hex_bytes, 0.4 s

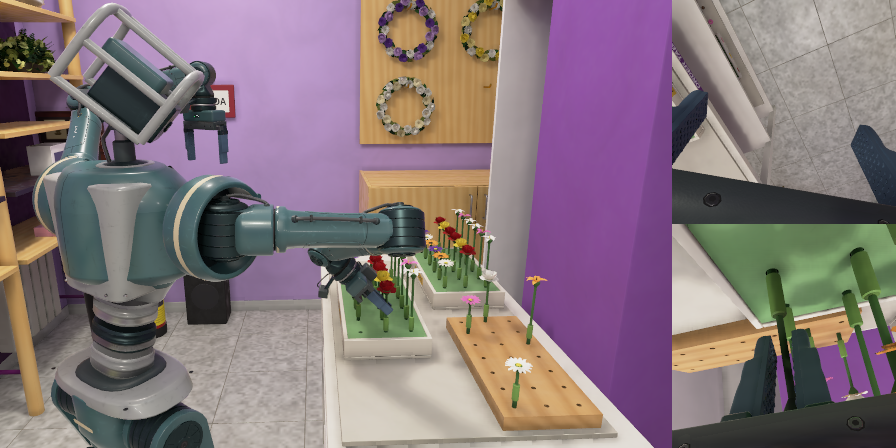R 119 511 1103, 71 70 2, -4 1 100, 14. L -338 174 1300, 0 100 0, -83 0 55, 110. Base. Camera 639, 0 26 96, 100 0 0

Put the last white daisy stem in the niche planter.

7F87FB716800800800C4A800800800800800800000800800800
